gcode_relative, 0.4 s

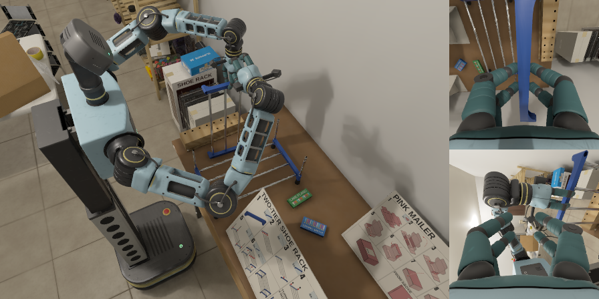R 490 -104 624, 12 96 -26, 10 -27 -96, 34, tips 18 -25 131, 19 25 131, -19 25 131, -19 -25 131. L 535 16 447, -1 -1 -100, 9 100 -1, 11, tips 19 14 130, 19 -14 131, -19 -14 131, -19 14 130. Base. Camera 96 -802 1273, 26 53 -81, 89 -45 -1

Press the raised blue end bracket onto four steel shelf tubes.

T1 G91 G1 X0.0 Y0.0 Z0.0 A0.0 B0.0 C0.0 S34.3
T2 G91 G1 X0.7 Y-0.1 Z-9.7 A0.0 B0.0 C0.0 S0.0
